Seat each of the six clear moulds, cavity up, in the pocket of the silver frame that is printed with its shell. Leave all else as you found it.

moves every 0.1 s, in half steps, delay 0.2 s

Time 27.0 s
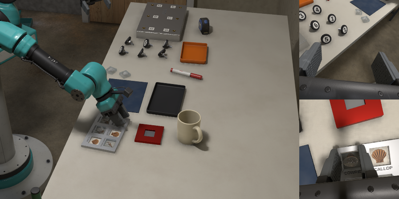C537 R479783592552584484474498403034 L447752752547541422413504450094

hold
hold
R500500500500500500510
hold
hold
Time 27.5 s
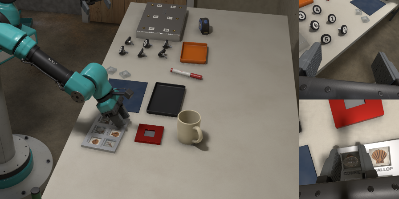C537 R479783592551585486474500403034 L447752752547541422413504450094

hold
hold
hold
R499478508500502500500
R496458524500506500500
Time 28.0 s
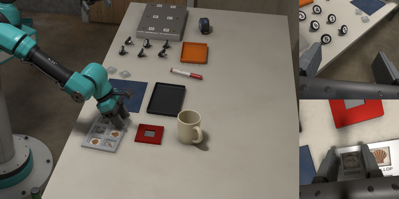C537 R479783592551585486474500403044 L447752752547541422413504450094

R490458555500508500500
R486476583500510500508
R485486597500512500500
R484494600500512500500
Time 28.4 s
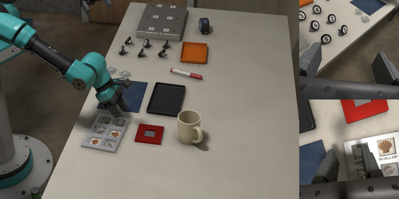C537 R478776601551585484470500405044 L447752752547541422413504450094

R484498602500512500500
R484500602500512500500
R484502604500512502500
R484500602500512502500
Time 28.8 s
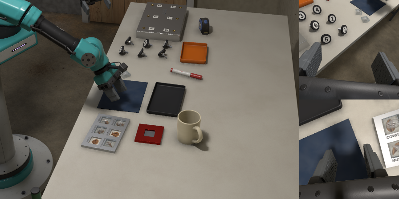C537 R474775623550584479461500408052 L447753752547541422413504450094

R484498602500512500500
R484498602500512500500
R484500600500512502500
R486502601500512500500
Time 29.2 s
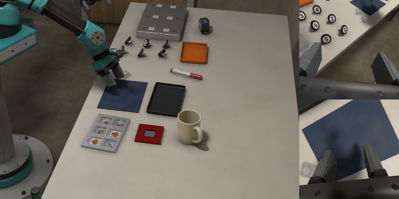C537 R471775646548584475453500412052 L447753752547541422413504450094

R484502602500512500500
R483504598500512500500
R488510579500510500500
R491516559500506502500
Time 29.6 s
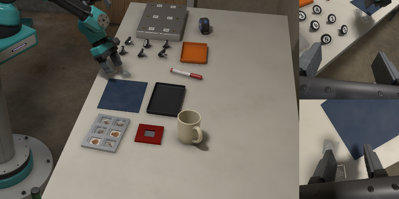C537 R467775668545584471445500416052 L447752752547541422413504450094

R494512531500504502500
hold
hold
hold
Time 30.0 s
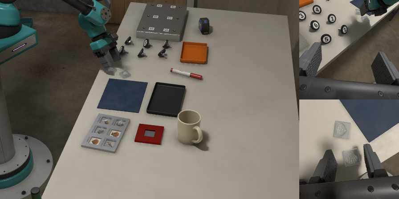C537 R465778679543584469441500419052 L447752752547541422413504450094

R502516498500494500493
R504530498500490500500
R504532500
R502524500
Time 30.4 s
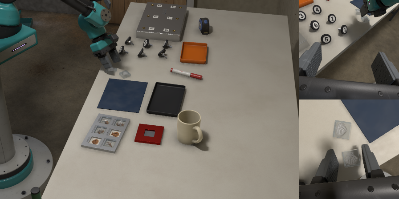C537 R466780678544585470444500417045 L447752752547541422413504450094

R500512500500498500500
R500504500
hold
R500500500500500500460
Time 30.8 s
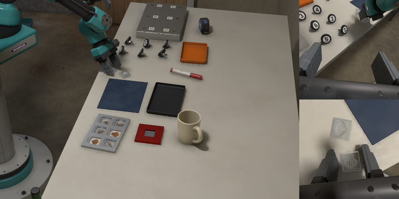C537 R466784678545585471446500416045 L447752752547541422413504450094

R500500500500500500460
R500500500500500500460
R500500500500500500465
hold
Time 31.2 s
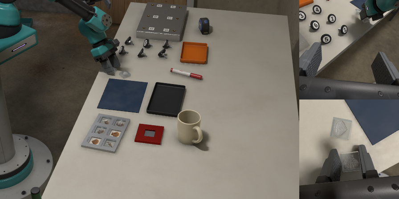C537 R466784678545585471446500416034 L447752752547541422413504450094

hold
R501478490500498500500
R502456474500496500500
R505458441500494502500
R509474411498492502500
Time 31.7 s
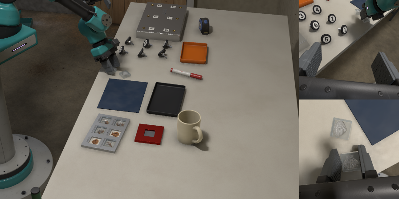C537 R466783678545584471446500416034 L447753752547541422413504450094

R510486395498492502500
R510496397500490502500
R512500393500490502500
R512500393498492502500
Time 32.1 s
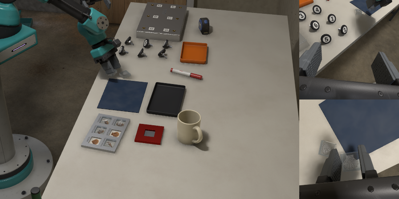C537 R468776661545585473451498413034 L447752752547541422413504450094

R510500395498492502500
R510500395498490502500
R510500395500490500500
R510500395500492500500
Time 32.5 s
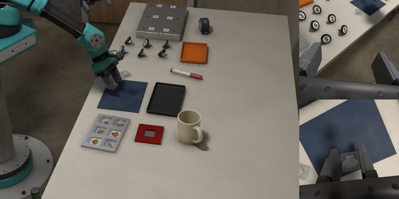C537 R470776637545586475457496410034 L447752752547541422413504450094

R510500395498492502500
R510500397498490502500
R510500395498490502500
R510502393498490502500
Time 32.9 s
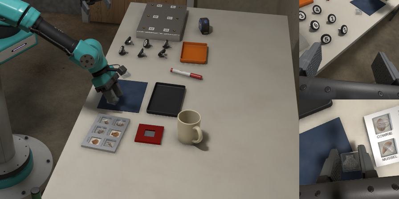C537 R473776613546586478464495407034 L447752752547541422413504450094

R510504395498490502500
R511508403498492500500
R508514425498494500500
R505518456500496500500
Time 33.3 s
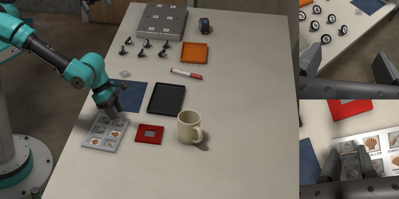C537 R474776593545587480470494405034 L447752752547541422413504450094

R503512482500498500500
R500504496
hold
R500500500
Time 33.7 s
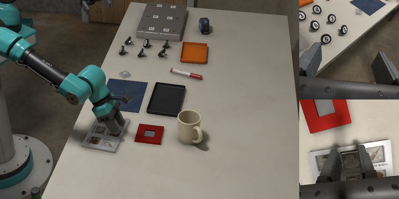C537 R476779578546587482474493404034 L447752752547541422413504450094

hold
R500510502
R500518502
R502516502
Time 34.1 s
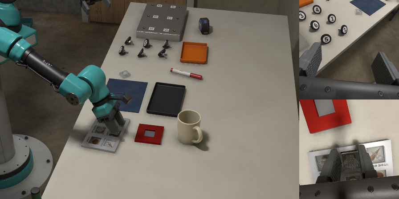C537 R476779579546587482474493404034 L447752752547541422413504450094

R502506502
R502504502500500496500
R500504500499500492500
R498504498499500490500
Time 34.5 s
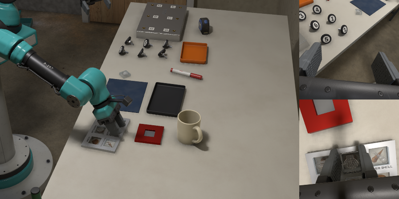C537 R476782579546587482474493404034 L447752752547541422413504450094

R496504498499500490500
hold
hold
hold
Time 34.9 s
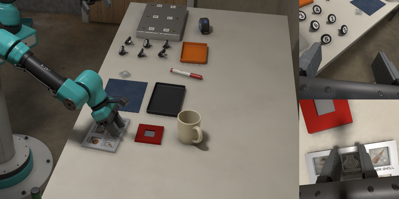C537 R476783579552583481474495404034 L447752752547541422413504450094

R500502500500500500510
hold
hold
hold
hold
